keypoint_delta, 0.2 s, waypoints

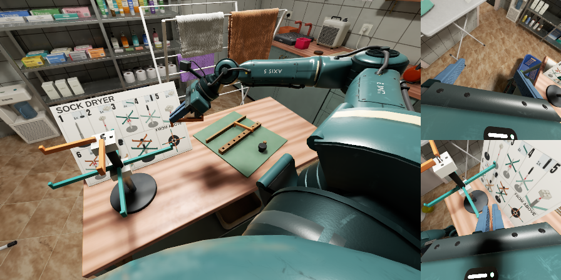R -112 315 434, -76 65 -5, -7 0 100, 8. L -560 227 -138, -62 63 46, 59 0 81, 110. Base. Head -43 44. Camera 554, 0 69 72, 100 0 0

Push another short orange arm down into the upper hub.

R465478473504498488500498472 L500500500 B500500500
